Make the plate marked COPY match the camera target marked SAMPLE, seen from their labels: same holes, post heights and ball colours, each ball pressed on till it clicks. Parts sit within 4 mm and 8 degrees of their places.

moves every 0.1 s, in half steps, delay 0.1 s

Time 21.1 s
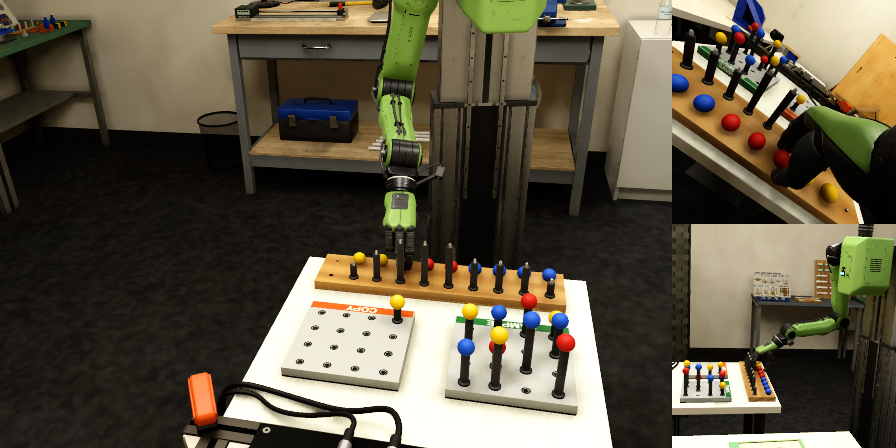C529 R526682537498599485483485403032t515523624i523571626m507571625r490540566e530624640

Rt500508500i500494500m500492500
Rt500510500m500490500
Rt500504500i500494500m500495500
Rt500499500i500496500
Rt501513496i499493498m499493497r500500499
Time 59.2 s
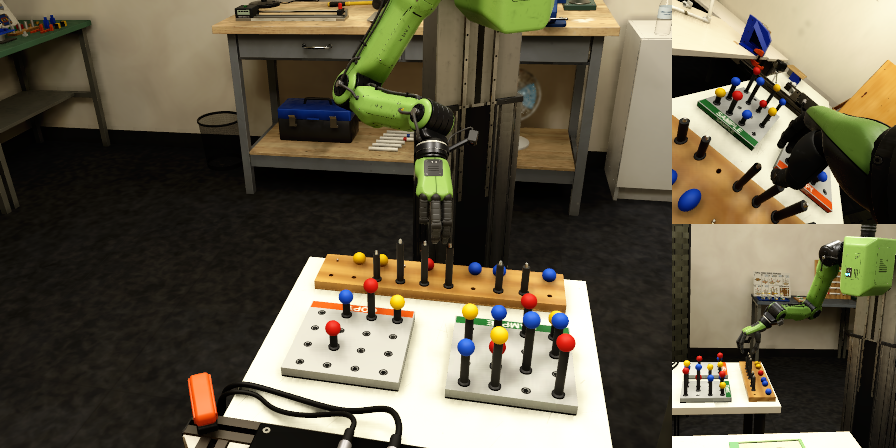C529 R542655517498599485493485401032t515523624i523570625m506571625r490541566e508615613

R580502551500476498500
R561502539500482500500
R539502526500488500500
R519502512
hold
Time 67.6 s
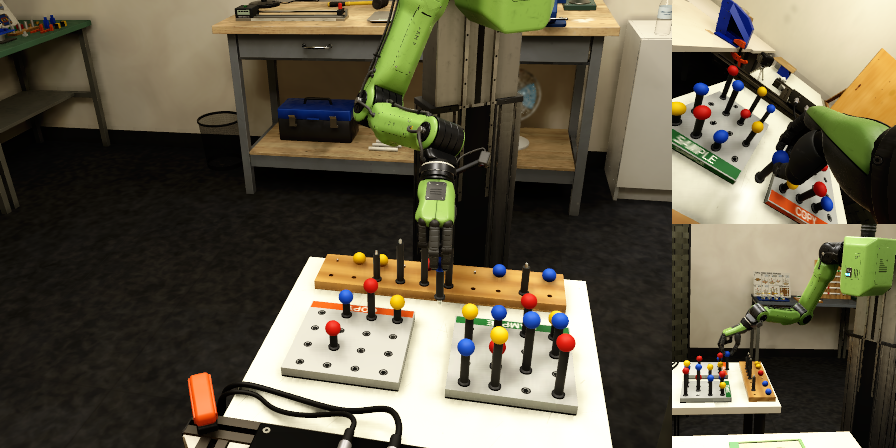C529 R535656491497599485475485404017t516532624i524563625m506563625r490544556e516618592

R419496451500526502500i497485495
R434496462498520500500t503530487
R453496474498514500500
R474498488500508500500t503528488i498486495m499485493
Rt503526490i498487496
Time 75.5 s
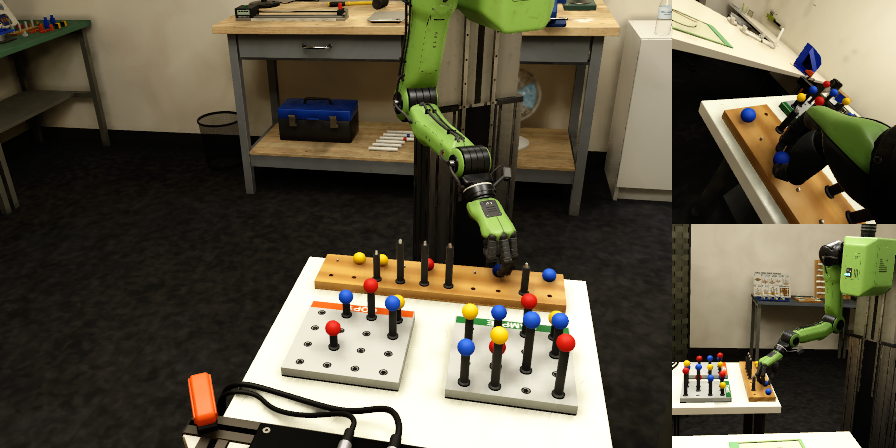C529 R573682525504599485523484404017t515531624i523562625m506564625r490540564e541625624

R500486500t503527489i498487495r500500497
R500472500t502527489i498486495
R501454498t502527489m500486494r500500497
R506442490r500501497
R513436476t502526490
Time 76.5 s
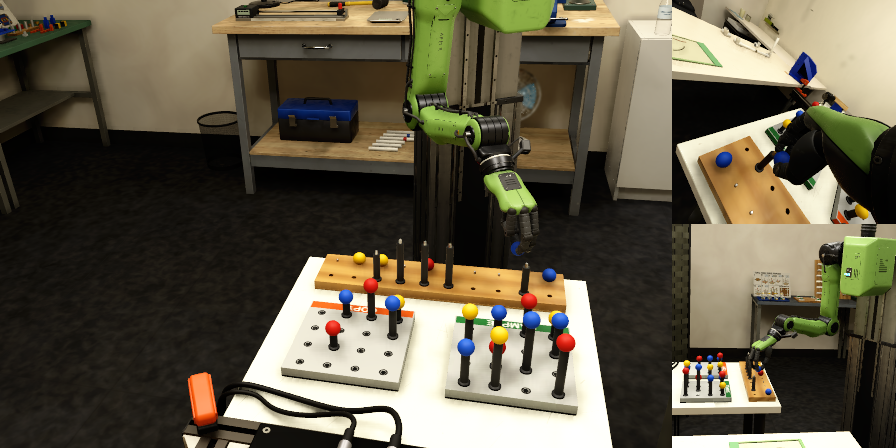C529 R579662513504599485523484404016t515531624i524560625m506565625r490542556e546627613

R511496479t502521492
Rt502521493i497491497
R500500500
hold
R500502500
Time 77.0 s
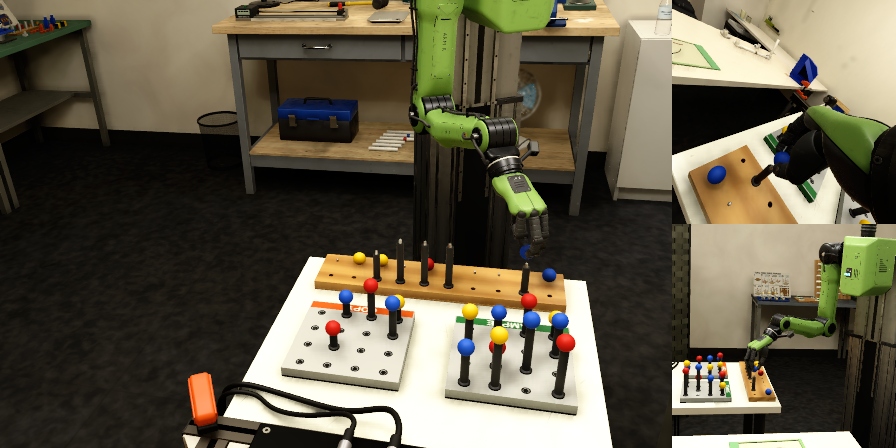C529 R581661509504599485523484404016t515531624i523561625m506565625r490543556e549628608

R502510500
R502520501
R502524501
R500522502
R498522500500500500500
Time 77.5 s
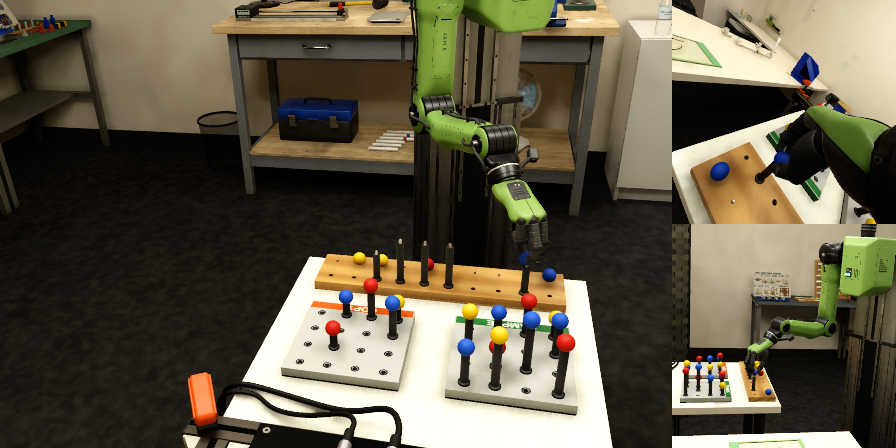C529 R581665509504599485524484404017t515531624i523561625m506565625r490543556e549628608

R498522500
R496524501t502522492i499489496
R494528501t502523492i498488496m500487495
R494528501t503525490i498488495m500486494
Rt503527489i498487495
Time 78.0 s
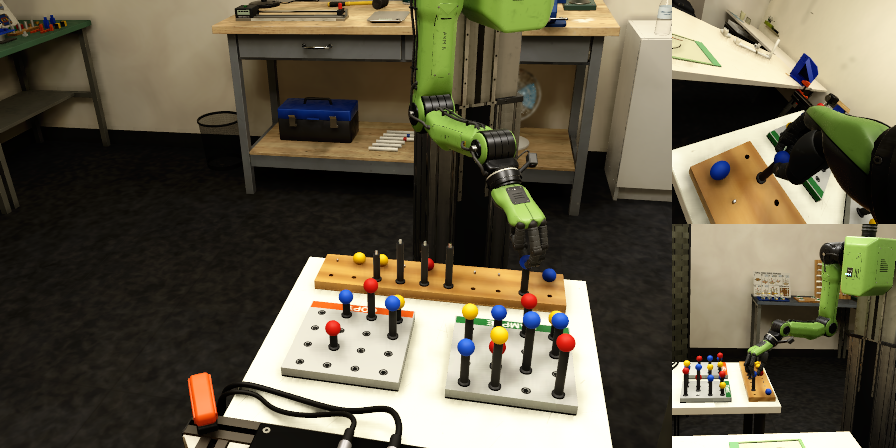C529 R581667509504598483523482404016t515532624i524561625m506565625r490543556e549628609

Rt503528489i498486495
Rt503530487i497485494m499484493
R497524503t503532486i496484494m499483493
R499508502t503531486
R500490502
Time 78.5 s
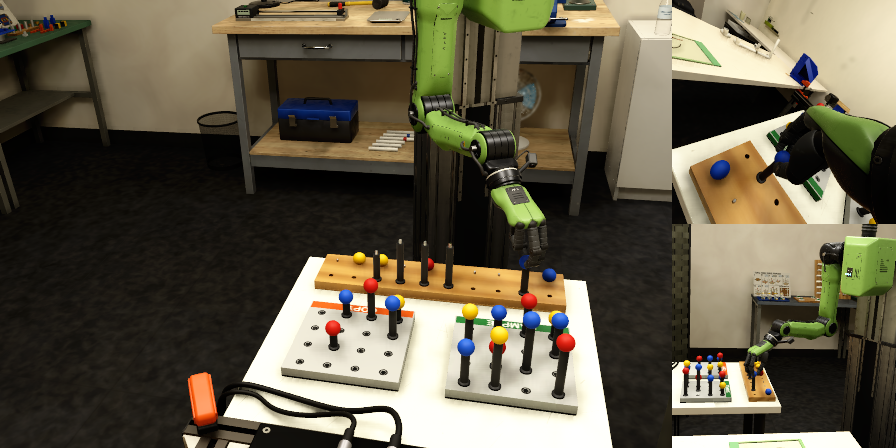C529 R581667509504598483523483404016t515532624i523561625m505565625r490543556e549628609

R500470498
R495454495500502500500t504530487i498485494m500484493
R468464479500510500500t503528488i498485495m500485494
R437484459500520500500t503527489i498486495
R417496444502526500500t503526489i498487495m501486494
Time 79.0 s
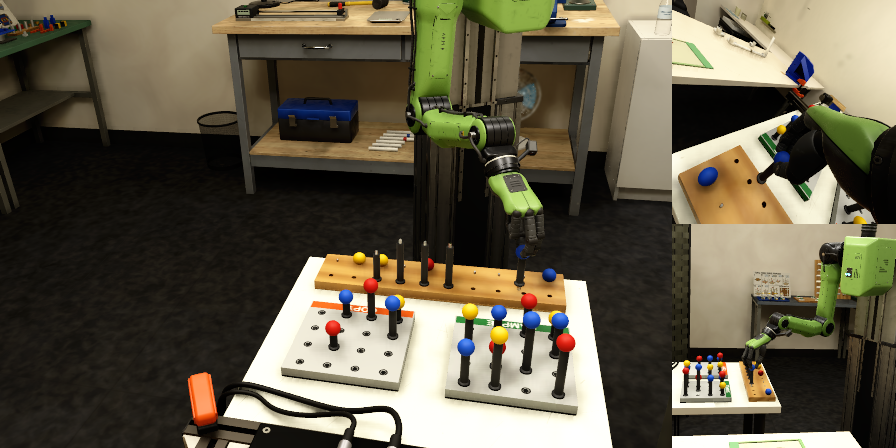C529 R577660506503599484519484403016t515532624i523561625m505565625r490543555e547628606

R409496437500528500500t502525490m501487494
R407494438500528502500t502524491i499488496m500487495
R407494438500528502500t502523491
R407494438500528500500i498489496m500488495
R405494438498528500500t502522492
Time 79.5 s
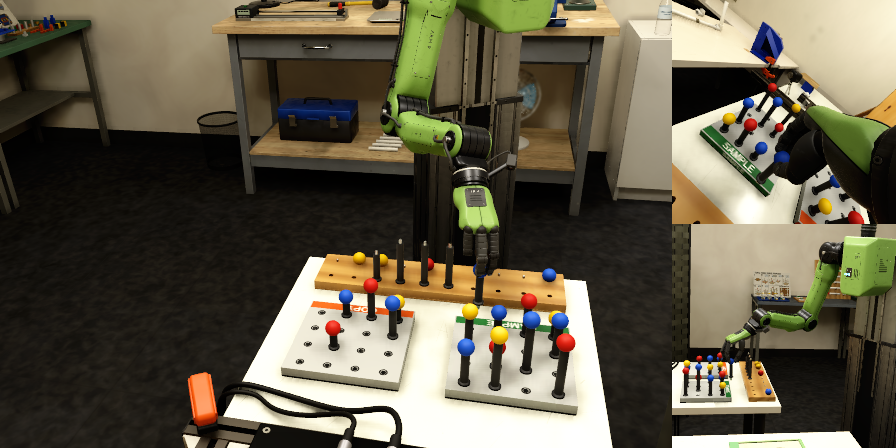C529 R553659490499599485494485401016t515532624i524561625m505565626r490543555e532624592

R403494439498528500500
R405494438500528500500
R405494438500528502500
R406492440500526502500i498490497
R404492442500526502500
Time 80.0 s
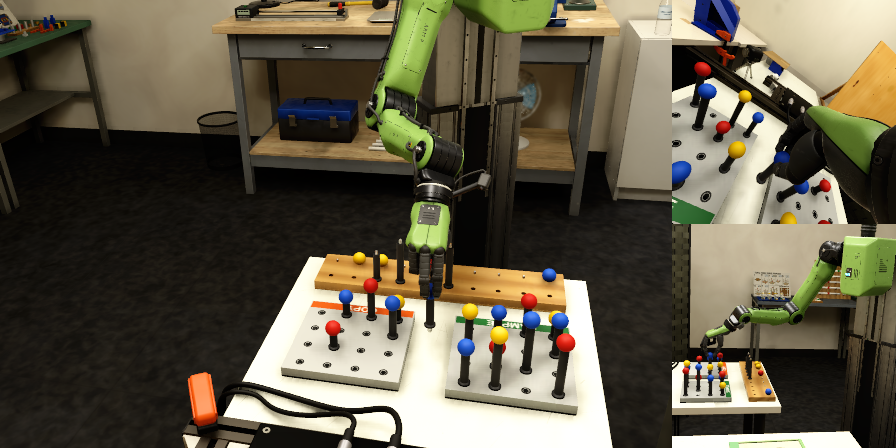C529 R529658473495599486469485406016t515532624i524561625m506565625r490543555e523616578

R403494445498524500500
R397494456498524500500
R395494471500526500500
R391492489500528500500
R387492502500528502500
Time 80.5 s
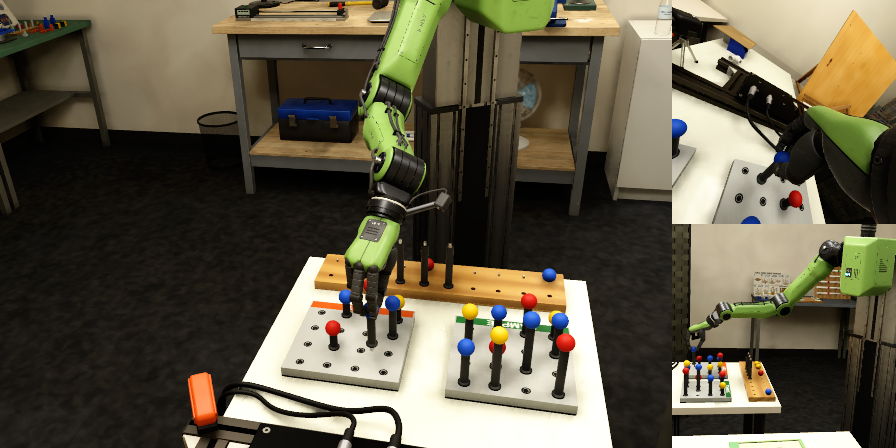C529 R503657462492599487448485416016t515532624i524561625m506565625r490543555e519607564

R390494512500528502500
R399494516498526500500
R419494515498520500500t503522492m499488495
R441494512500514502500
R469496507500508502500
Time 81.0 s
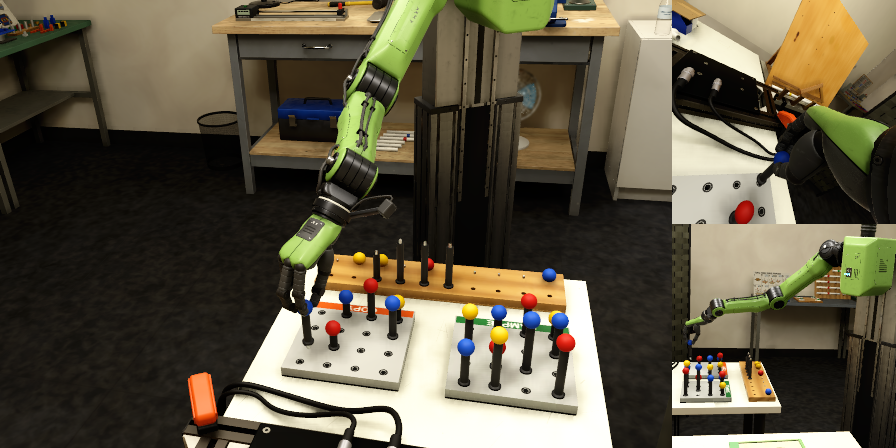C529 R478656464489599489430484430016t515532624i524561625m506565625r490543555e512600560

hold
hold
hold
hold
R501510496500498500500
R500520492500494500500
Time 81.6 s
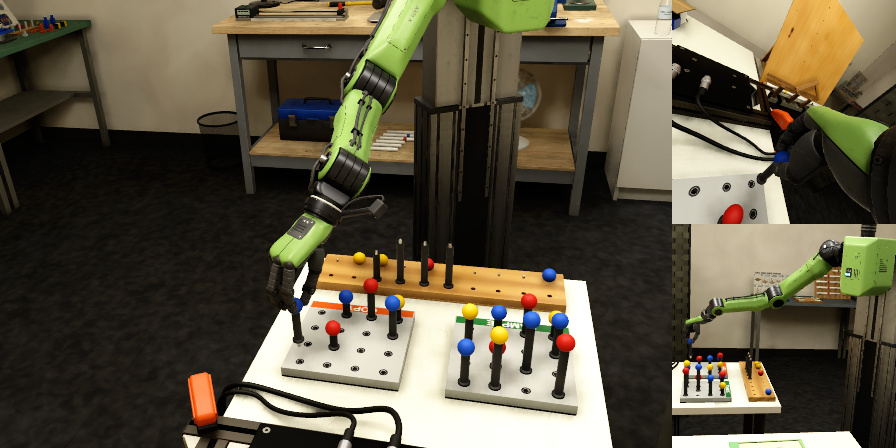C529 R475656465488599489429484431016t516532624i524561625m505565625r490543555e511598559

R503526493500494500500
R501524498500494500500
R500524502500494500500
R500522502500494500500
R501522504
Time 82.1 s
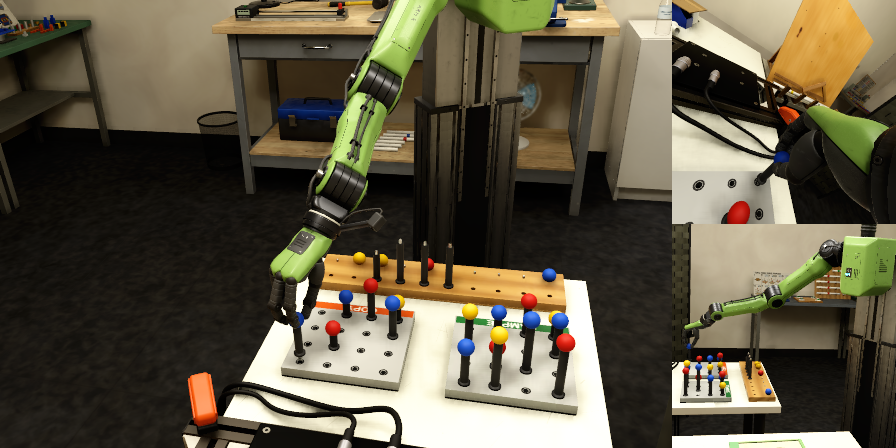C529 R475663464489599489433485427016t516532624i524561625m505565625r490543555e513598557

R503522505500496500500
R502522508t503523492i498488496m500487495
Rt503525490i498487495m500486494
R497522507t503526490i498486495
R497522507
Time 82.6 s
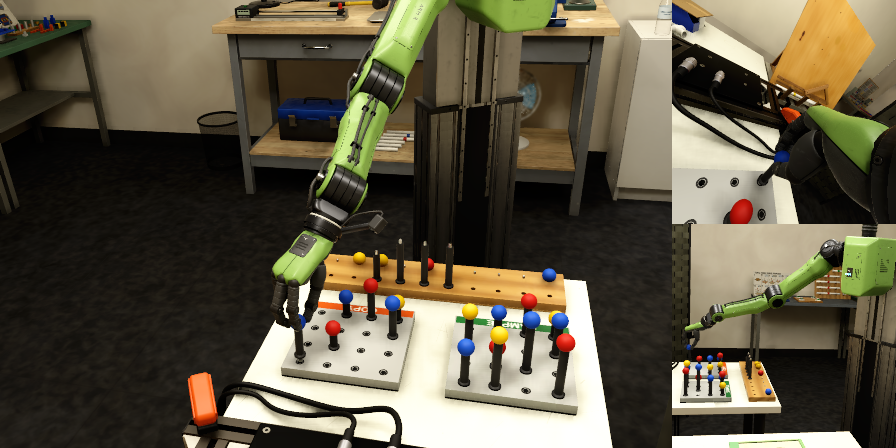C529 R476663464489599487435483426016t516532624i524561625m506565625r490543555e514598556

Rt502527489m500485494
R498518509
R497504505504504499500
R494486501502508500500
R496476499500508500500
R500472498500506500500t502525490i497487495m500486494
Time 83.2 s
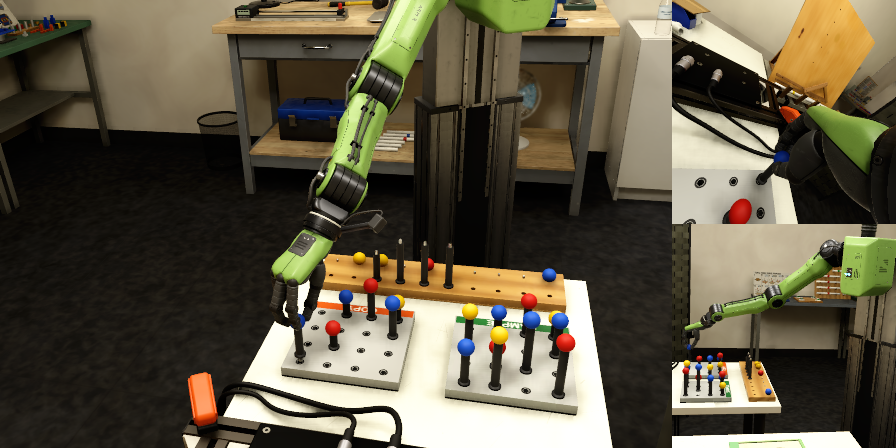C529 R475663464489599489433484427015t516532624i525561625m506565625r490543555e513598557

R502482501
Rt502523491i497488496m499487495
Ri497489496
hold
Rm500488495
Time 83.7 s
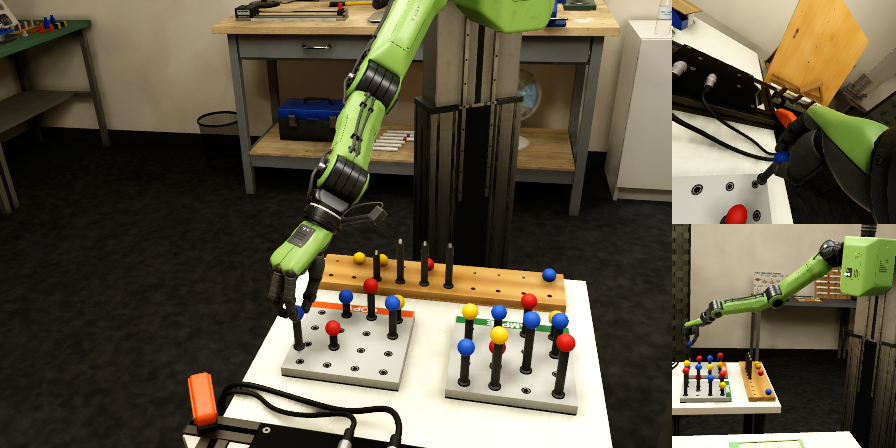C529 R475659464489599489431484429016t516532624i524561625m505565625r490543555e512598558

hold
hold
hold
Rt501522492
R500502500
R501506498500498500500
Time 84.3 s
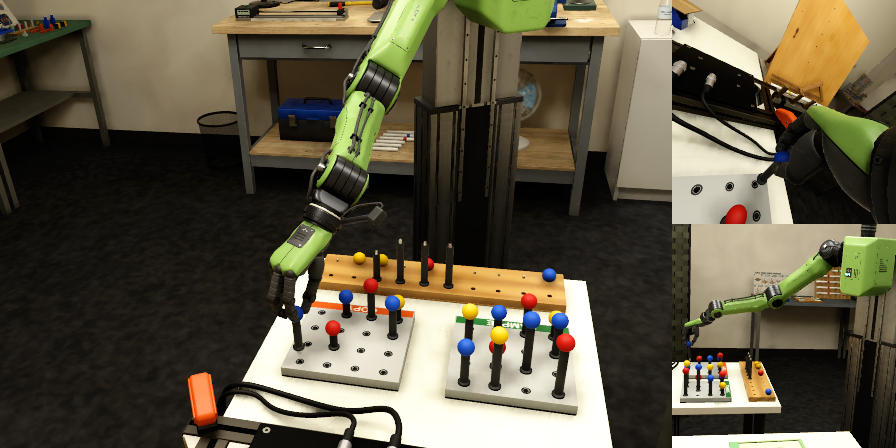C529 R475659464489599489431484429016t516532624i524561625m505565625r490543555e512598558

R501512498
R500514498500496500500
R500516498500496500500
R500518500500496500500
R503522503500496500500
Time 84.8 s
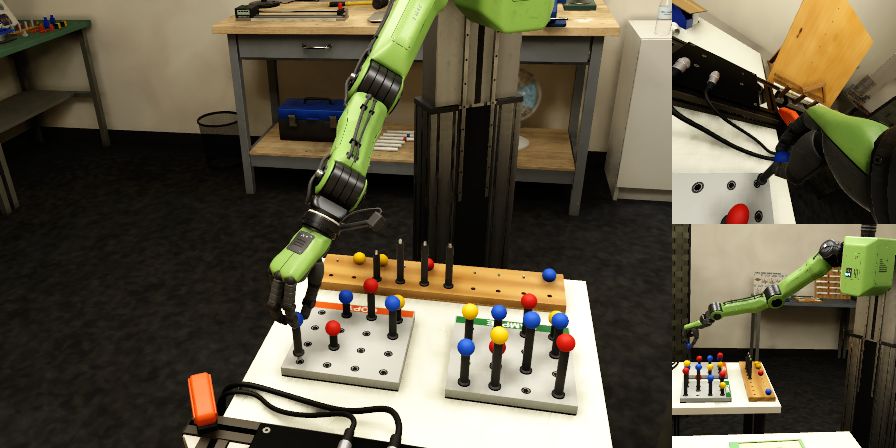C529 R475662463489599489433484427016t516532624i524561625m505565625r490543555e514597556

R504522507500496500500
R502516508
R501508504
R500504502
hold
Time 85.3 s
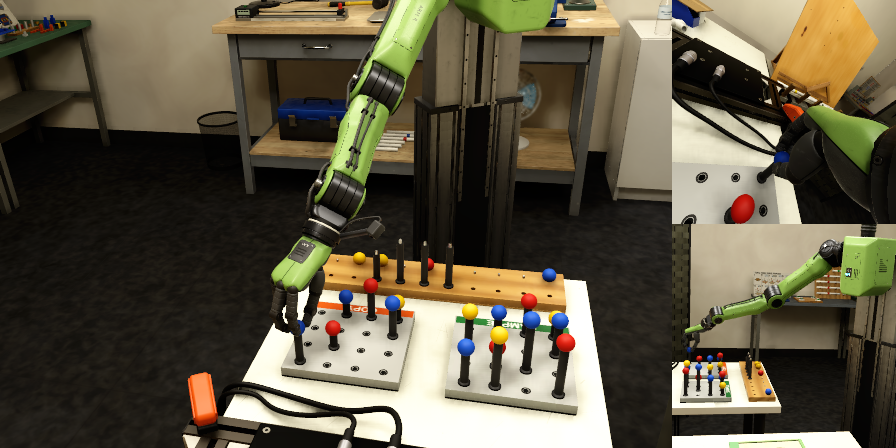C529 R475666464490599488435484426016t516532624i523561625m505565625r490543555e515598556

hold
Rt500512496i499494498m500494498
Rt500501500i500500501m500499500
Rt500499500i500502500m500501500
Rt500498500i500503500m500503500
Rt500497500i500504500m500504500
Rt500493500i500508500m500506500r500499503
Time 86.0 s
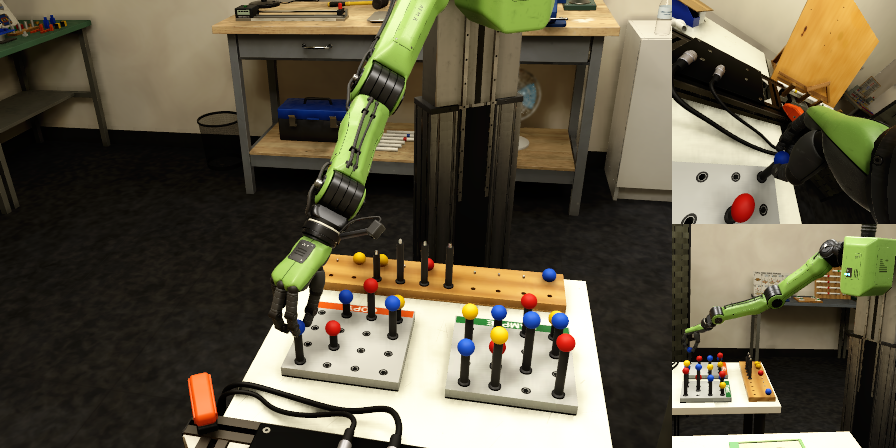C529 R475667465490599488435484426021t516529624i524564625m505567625r490543555e515598556

Rm501505500r500499505
Rt499496500m501501500r500499505
Ri500501500r500499506
Rr500499505
R500490500r500499504
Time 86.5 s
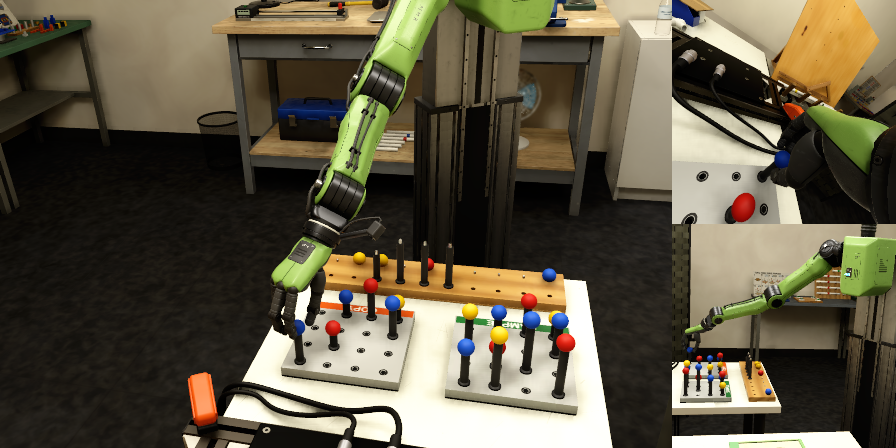C529 R475667465490599489435485426033t515523624i524571626m506571625r490541562e515598556

R500476500500504500500r500499503
R506462507500508500500
R518452516500512500500r500500501
R535456537500510500500
R557468559500506500500
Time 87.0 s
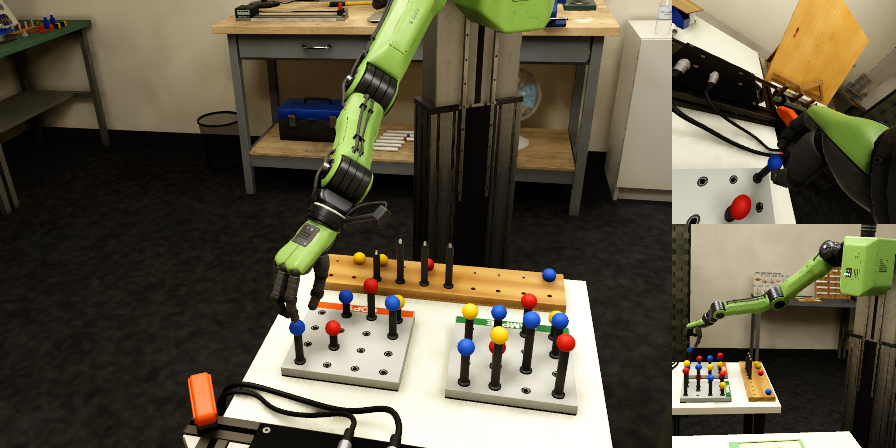C529 R478658467489599489430484430032t515523624i524570626m506570625r490540566e511600561

R573486575500500500500
R581498582500492500500
R583504583500484500500
R583506583502478500500
R584506585502472500500
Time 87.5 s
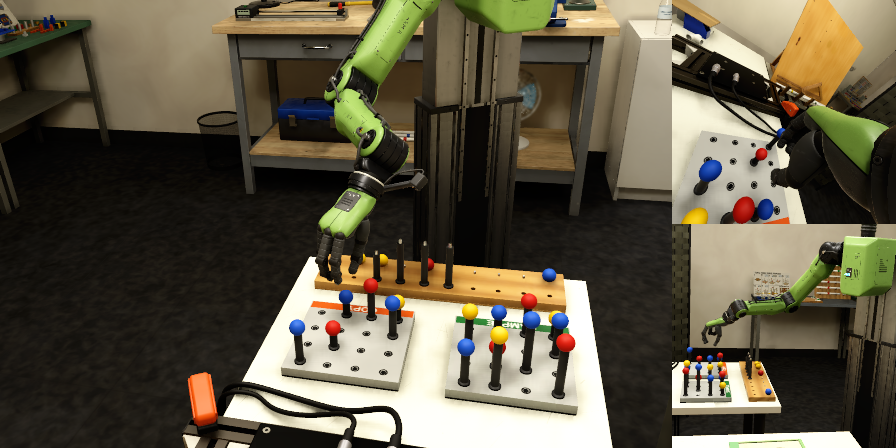C529 R496655487489599488435484426032t515523624i524570626m506570625r490540566e502606582

R583506583502466500500
R575506575500464498500
R561506558500470498500
R548506546502474500500
R545506543502474500500
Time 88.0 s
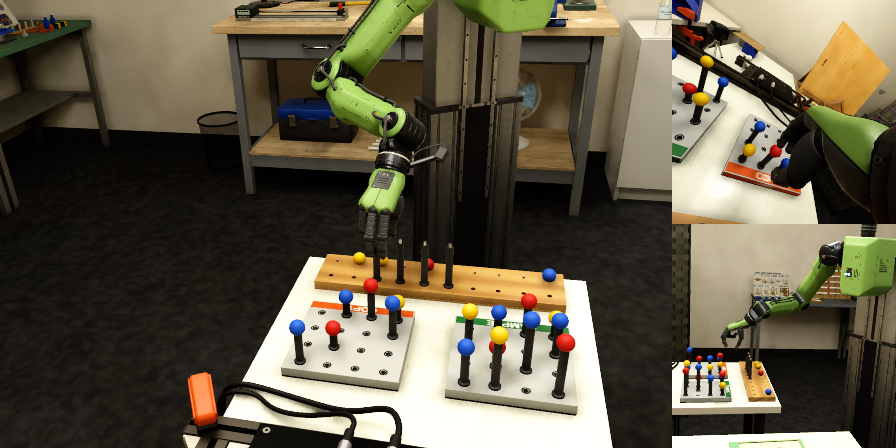C529 R514655506493599485458484411032t515523624i524570626m506570625r490540566e495605601

R543506543500476500500
R541504542500476498500
R541504542500476500500
R541504542500476500500
R541504542500476500500
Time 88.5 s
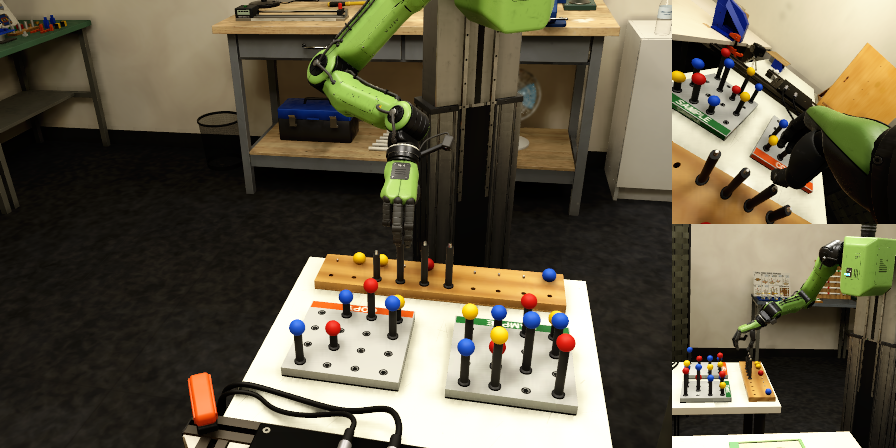C529 R525656516496599485479484403032t515523624i524570626m506570625r490540566e493603609

R539502542500476500500
R531500534500482500500
hold
R503502505
hold
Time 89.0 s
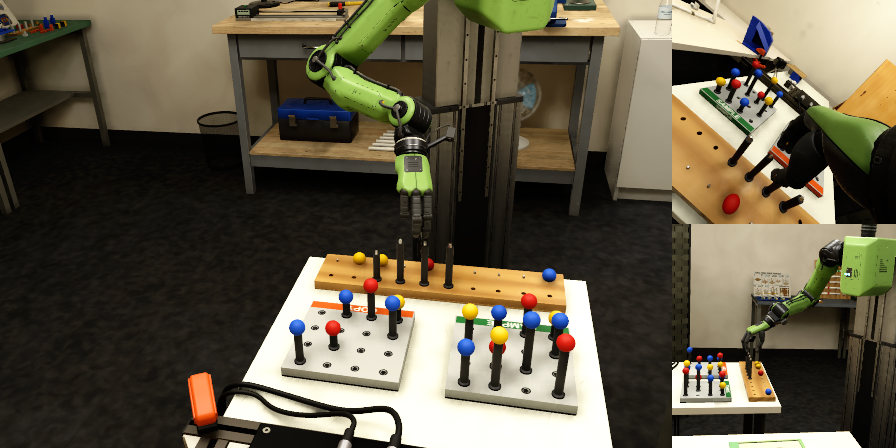C529 R532656523498599484494484401032t515523624i524570626m506570625r490540566e492602616

hold
hold
hold
B500500490
B500500473
B500500455
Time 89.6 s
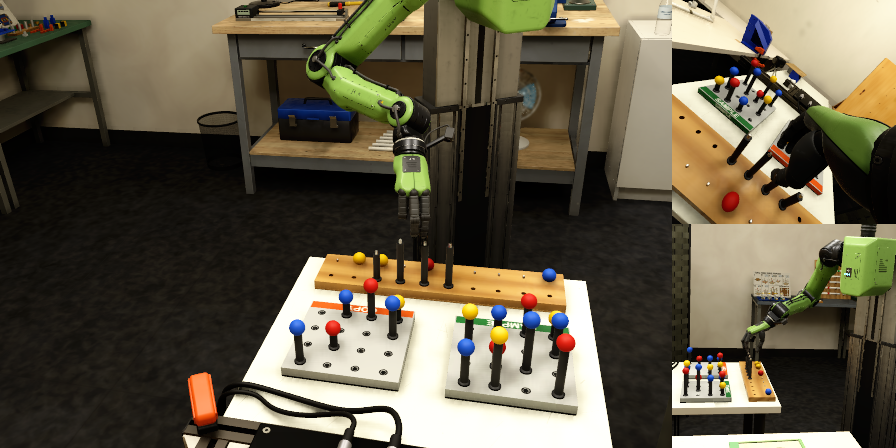C529 R530656524498599485492485402032t515523624i524570626m506570625r490540566e492602617

R499500502 B500500442
R497500503 B500500436
B500500438
B500500447
B500500461
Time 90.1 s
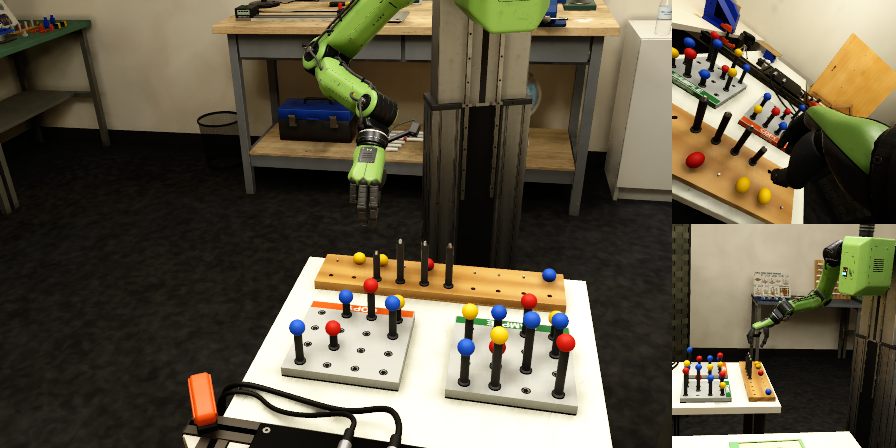C529 R508656540495599485471485405032t515523624i524570626m506570625r490540566e489601636

R502500499500500500500 B500500480
R504500498
R503500496
hold
hold
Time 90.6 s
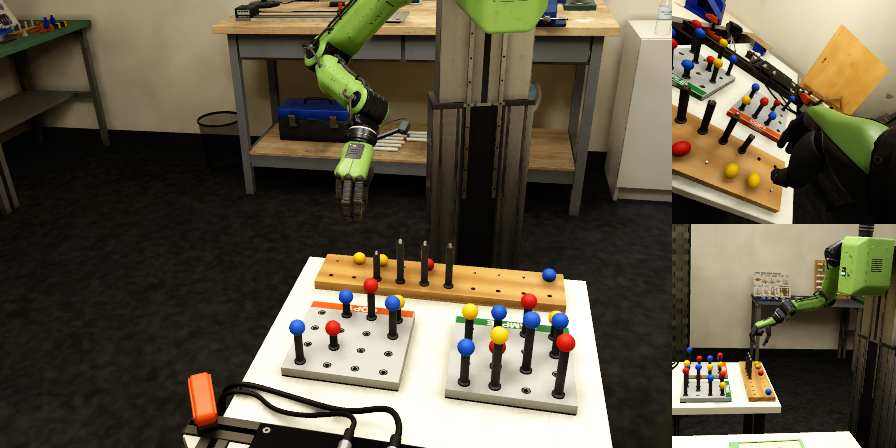C529 R503656544495599485466484407032t515523624i524570626m506570625r490540566e490602644

hold
R502518499500498500500
R501540497500494500500
R501562497500492500500
R501576497500492500500
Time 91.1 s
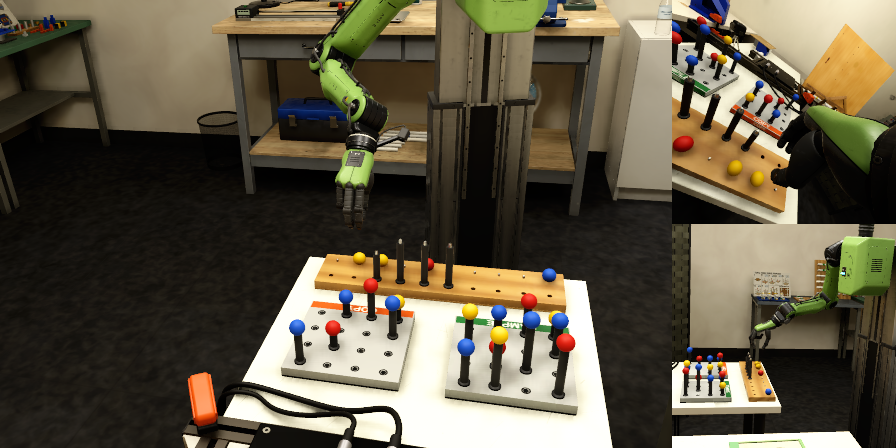C529 R503662543495599485469485406032t515523624i524570626m506570625r490540566e493604644

R502580499500494500500
R500574500500494500500
R500556500
R499538498
R500520500
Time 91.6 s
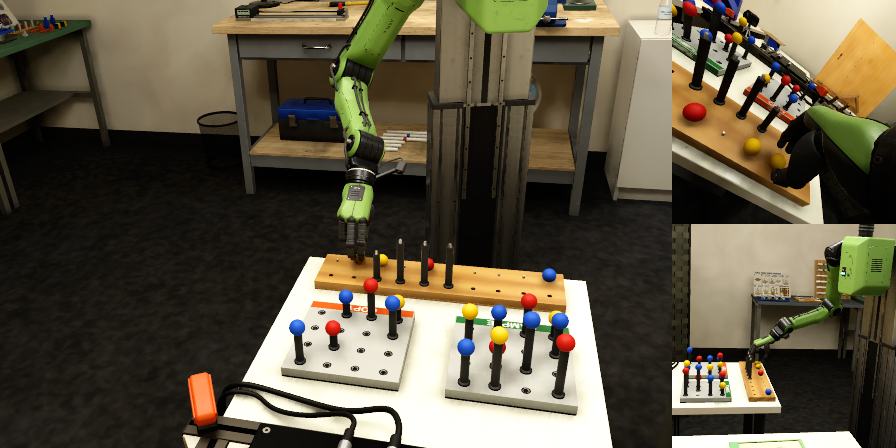C529 R503680543496599485474485405032t515523624i524570626m506570625r490540566e504612643

hold
hold
hold
Rt500508500i500494500m500495500
Rt500510500
Rt500505500i500494500m500495500
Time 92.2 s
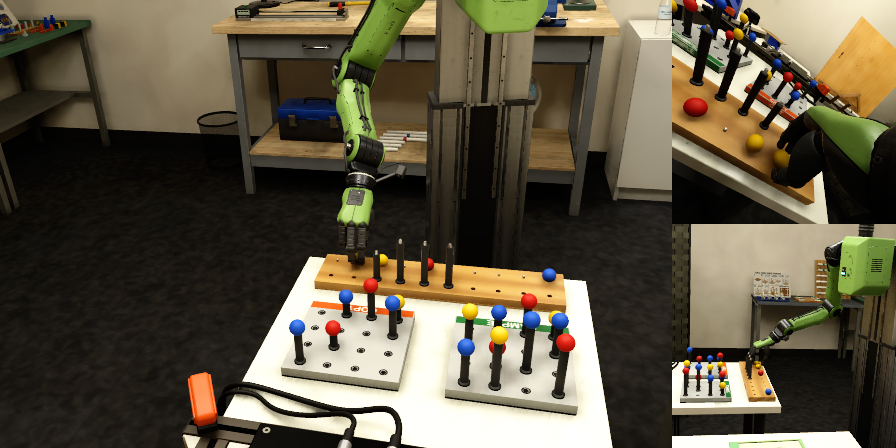C529 R503682543496599485474485405026t515526624i524568626m506568626r490540566e505613643

Rt500501500i500494500m500494500
Rt501506498i499496499m500496498r500500499
Rt502522493i498490497m500491496r500500497
Rt504535485i497485494m499486493
Rt504536483i498483493m499484492r500500497
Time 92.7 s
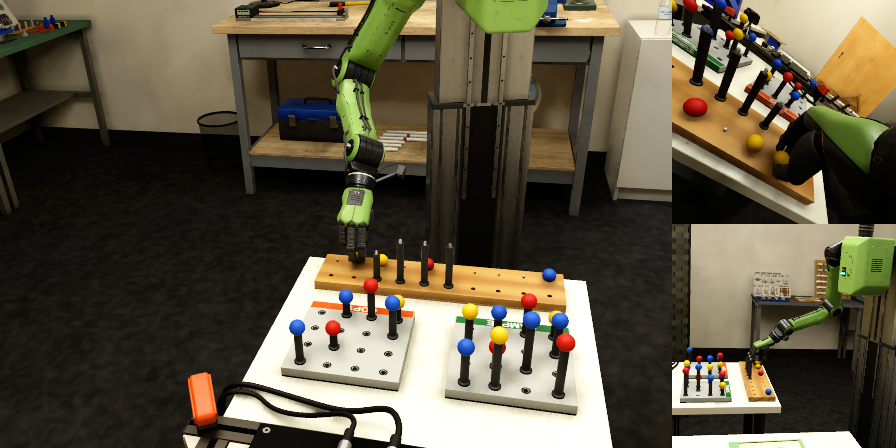C529 R503682543496599485474485405018t515530624i523563626m506565625r490540564e505613643

R500494500t504535484i498481493m499482492r500500497
R500480500
R501462497r500500497
R503446494500504500500t503532485i496484494r500500497
R509438483500506500500t503529487i496486494m501484493
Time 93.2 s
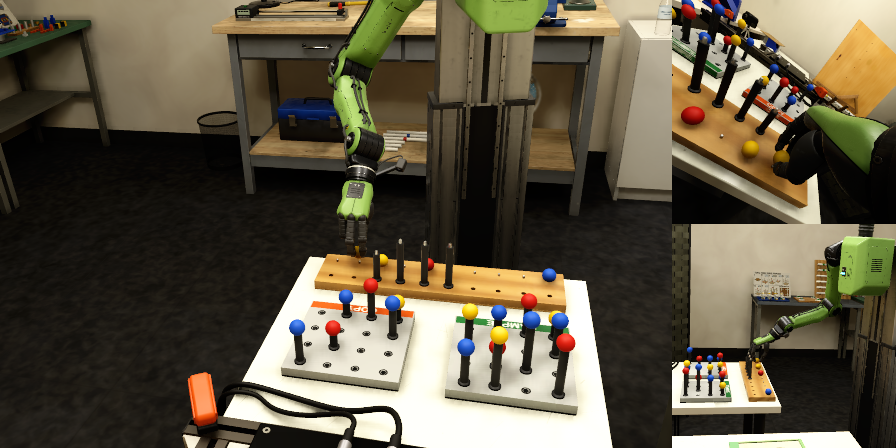C529 R503676543495599485473485405016t515532624i525562625m505564625r490540560e503612644

R516436471500508500500t503527489i497487495m501485494r500501497
R525444454500508500500t503526490m501486494
R531460441500508500500t503525490i498488496
R530476439t502524491r500501499
R524488450500500500500m499487494
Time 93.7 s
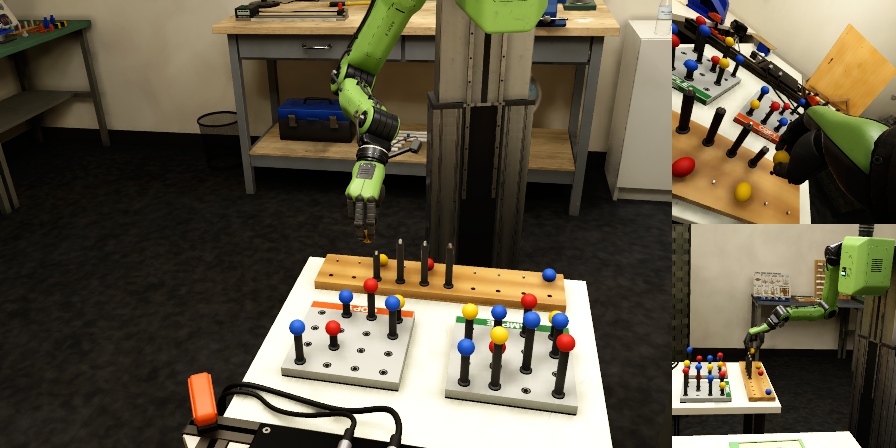C529 R509662532495599485467484407017t515532624i524562625m507565625r490541557e505615637

R515494469t502523491i498489496r500502499
R507498487
Rt503524491
Rt503526490i497488496m500486494
Rt503527489i497487495m499485493
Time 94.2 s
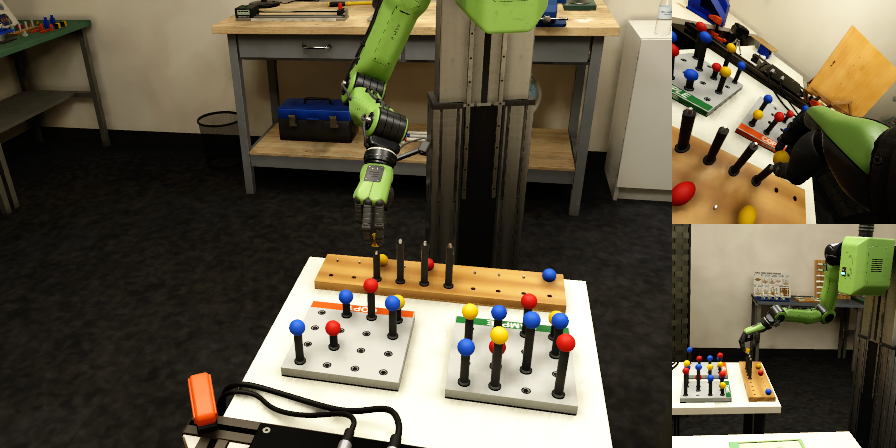C529 R511661526495599485467485407017t515532624i524562625m506565625r490543556e511619630

hold
hold
R498500501t503528488
hold
Rt503529488i498486495m501484493
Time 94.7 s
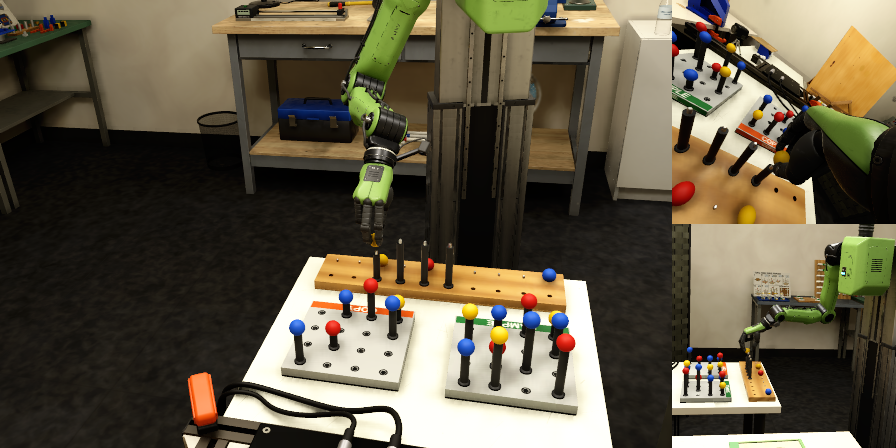C529 R511661526495599485467484407016t515532624i524562625m505565625r490543556e510619630

Ri498485495
hold
R501502502i497486495
R501510502500498500500t503527489i497487495m499485493
R502520503t503526490i497488496m499486494
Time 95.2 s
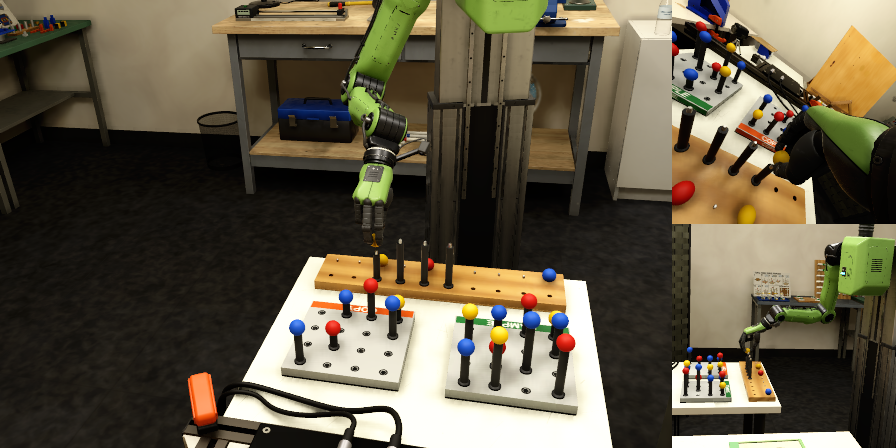C529 R511662527495599485467484407016t515532624i525562625m507565625r490543556e510619630

R503524501500496500500t503525490
R501524502
R500520500t503524491i497488496
R499520503500498500500
R496524505
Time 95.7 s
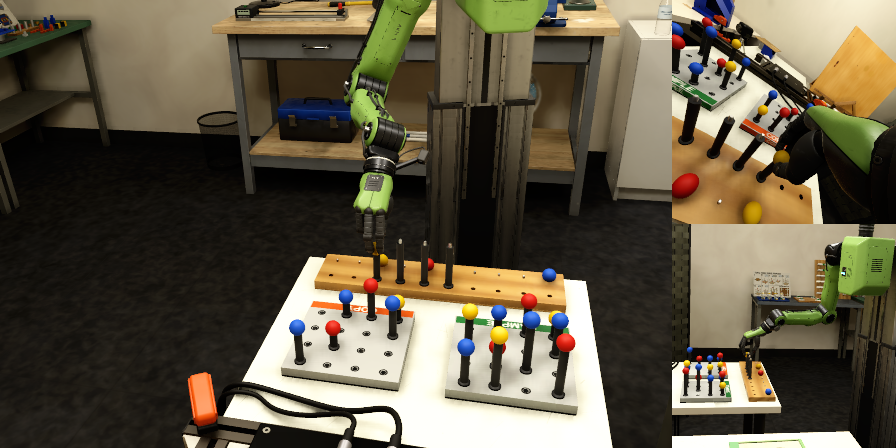C529 R512667527495599484470484406017t515532624i524562625m507565625r490543556e512620631

R494528506
R494528506t503526490i497487495m499485494
Rt503528488i497486495
Rt503530487i497484494m499484493
Rt504532486i498483494m500482493
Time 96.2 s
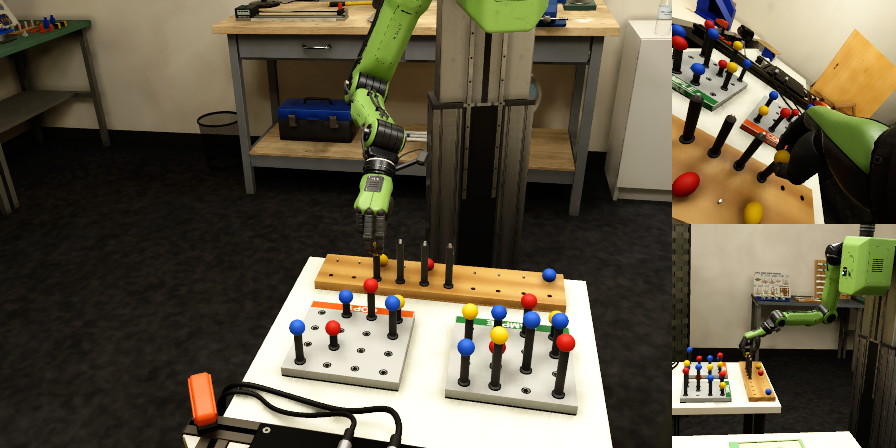C529 R512667527495598483471482406016t515533623i524563625m505565625r490543556e512620631

R494524506t505534484i497482493m500481492
R495510503i497482493
R498492501504504500500
R500470500503506498500
R495454496502508499500t504533485i497483494m499482493
R468462479500516500500t504531486i497485494m499484493
